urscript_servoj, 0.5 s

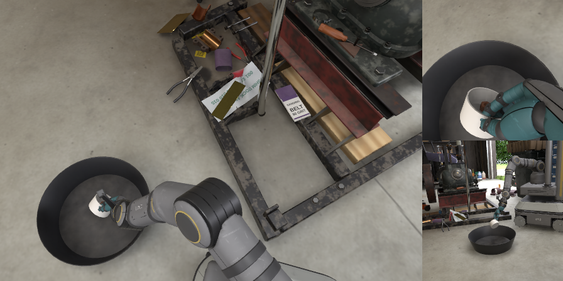R joints -50 71 21 86 -141 12 -130, 248 530 185, -34 79 -52, 73 -13 -67, 0, tips 15 41 103, 21 49 106, 4 58 104. Torso joints 25. Camera 90 177 1084, 46 10 -88, 26 -97 2
servoj([-0.8708, 1.2432, 0.3694, 1.4928, -2.4617, 0.2110, -2.2619])
rq_move(255)
set_thumb([0.015, 0.041, 0.103])
set_index([0.021, 0.049, 0.106])
set_middle([0.004, 0.058, 0.104])
set_torso([0.025])

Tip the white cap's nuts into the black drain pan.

servoj([-0.6262, 1.4402, 0.6368, 1.3912, -2.5646, 0.1186, -2.1791])
set_thumb([0.018, 0.057, 0.095])
set_index([0.016, 0.030, 0.097])
set_middle([0.003, 0.058, 0.104])
